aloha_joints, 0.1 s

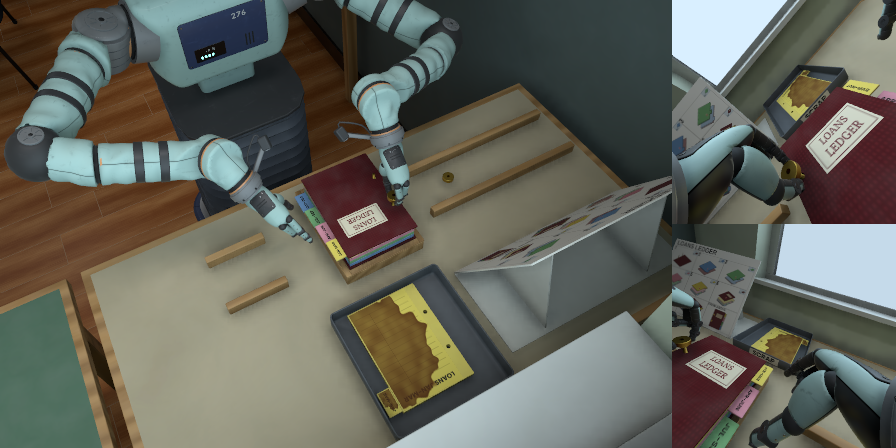R joints 93 59 -86 116 60 -55 124, 533 -39 906, -1 50 -87, 100 0 0, 51, tips 13 -4 105, 12 82 106, 5 37 62. L joints 62 52 -44 113 74 -106 95, 553 161 886, 0 0 -100, -100 0 0, 11, tips 13 -22 104, 13 -55 105, 5 -38 52. Torso joints 187. Base. Camera 1136 -219 1809, -52 22 -83, 46 89 -5
[1.082, 0.903, -0.771, 1.973, 1.291, -1.846, 1.664, 0.14, 0.013, -0.022, 0.104, 0.013, -0.055, 0.105, 0.005, -0.038, 0.052, 1.621, 1.029, -1.495, 2.032, 1.042, -0.957, 2.164, 0.63, 0.013, -0.004, 0.105, 0.012, 0.082, 0.106, 0.005, 0.037, 0.062, 0.187, 0.000, 0.000, 0.000]

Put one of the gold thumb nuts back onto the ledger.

[1.072, 0.899, -0.774, 1.970, 1.276, -1.836, 1.660, 0.00, 0.014, -0.036, 0.101, 0.015, -0.042, 0.102, 0.005, -0.037, 0.053, 1.621, 1.029, -1.495, 2.032, 1.042, -0.957, 2.164, 0.63, 0.013, -0.004, 0.105, 0.013, 0.081, 0.106, 0.005, 0.037, 0.062, 0.187, 0.000, 0.000, 0.000]
